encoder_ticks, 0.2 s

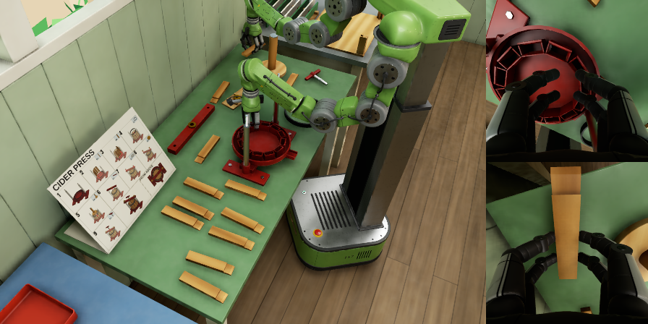R joints 62 25 31 43 139 121 -55, 333 -677 50, 1 -1 -100, -66 76 -1, 27, tips 18 -21 146, 18 22 146, -18 22 146, -18 -21 146. L joints -32 3 44 71 105 165 -133, 456 -40 116, 0 0 -100, 0 -100 0, 21, tips 18 19 147, 18 -18 146, -18 -18 146, -18 18 146. Torso joints 665. Base. Camera 689 1178 1228, -11 -67 -73, -99 16 0
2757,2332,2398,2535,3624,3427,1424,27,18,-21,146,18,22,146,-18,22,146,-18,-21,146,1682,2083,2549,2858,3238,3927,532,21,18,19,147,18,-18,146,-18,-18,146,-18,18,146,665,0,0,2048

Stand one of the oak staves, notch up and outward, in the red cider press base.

2773,2310,2417,2545,3613,3443,1398,12,18,-12,143,18,9,142,-18,9,142,-18,-10,142,1682,2085,2546,2859,3239,3926,533,21,18,19,146,18,-18,146,-18,-18,146,-18,18,146,665,0,0,2048
